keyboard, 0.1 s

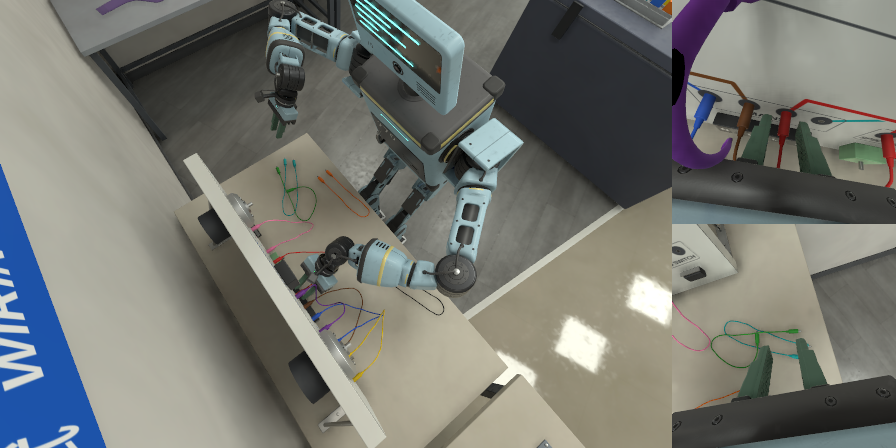R -218 880 710, -36 91 -22, -53 -1 85, 30. L -117 984 167, -58 69 -43, -60 0 80, 30. Base. Camera 1133, -1 93 37, 100 1 0

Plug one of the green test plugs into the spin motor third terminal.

L> d10 r13 w7
